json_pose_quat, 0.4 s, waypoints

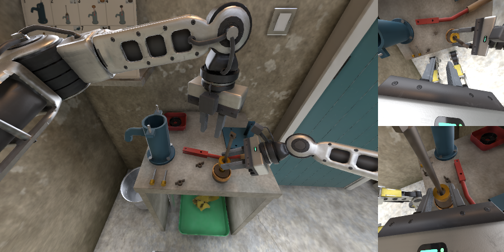R 397 -108 102, 15 80 -59, 98 -19 0, 39. L 377 -39 262, 0 0 -100, -50 -87 0, 28. Base. Head 3 41. Camera 124 4 494, 75 4 -66, 5 -100 0
{"right": {"position": [0.397, -0.108, 0.102], "rotation": [0.289, -0.686, -0.568, -0.351], "gripper": 0.039}, "left": {"position": [0.377, -0.039, 0.262], "rotation": [0.000, -0.966, 0.257, 0.000], "gripper": 0.028}, "base": [0.000, 0.000, 0.000], "head": [0.049, 0.720]}

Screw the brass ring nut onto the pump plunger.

{"right": {"position": [0.397, -0.108, 0.067], "rotation": [0.288, -0.686, -0.568, -0.352], "gripper": 0.029}, "left": {"position": [0.389, -0.078, 0.261], "rotation": [0.001, -0.921, 0.389, 0.001]}, "head": [0.049, 0.718]}
